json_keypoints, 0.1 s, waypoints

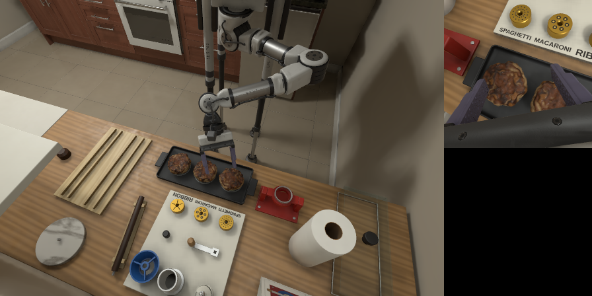R 760 60 107, 58 31 -76, 46 -89 -1, 87. Base. Camera 1132 154 786, -55 -13 -83, -23 97 0
{"arm": {"points": [690.6, 23.6, 197.9, 735.3, 107.7, 107.4, 784.7, 12.9, 106.9]}, "base": [0.0, 0.0, 0.000]}

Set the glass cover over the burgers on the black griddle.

{"arm": {"points": [684.9, 78.1, 214.9, 734.0, 154.8, 124.4, 775.2, 73.2, 123.8]}, "base": [0.0, 0.2, 0.000]}
